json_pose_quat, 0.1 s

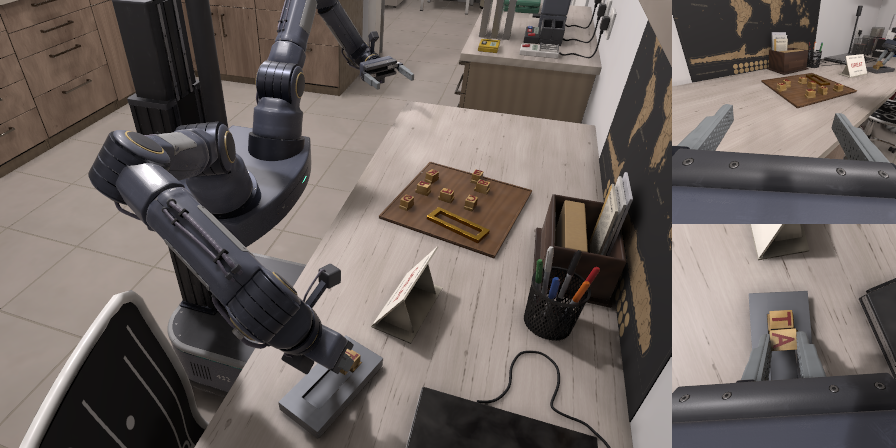R 476 -535 810, 27 43 -86, 93 -34 12, 27. L 326 445 887, 71 -70 -7, -70 -71 -5, 110. Base. Camera 643 -1006 1450, -27 75 -60, 95 32 -1
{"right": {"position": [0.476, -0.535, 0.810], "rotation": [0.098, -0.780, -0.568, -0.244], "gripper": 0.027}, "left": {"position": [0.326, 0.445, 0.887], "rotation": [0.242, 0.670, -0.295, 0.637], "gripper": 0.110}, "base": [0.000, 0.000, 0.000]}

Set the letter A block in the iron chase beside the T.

{"right": {"position": [0.475, -0.535, 0.801], "rotation": [0.099, -0.780, -0.568, -0.245], "gripper": 0.000}, "left": {"position": [0.326, 0.445, 0.888]}}
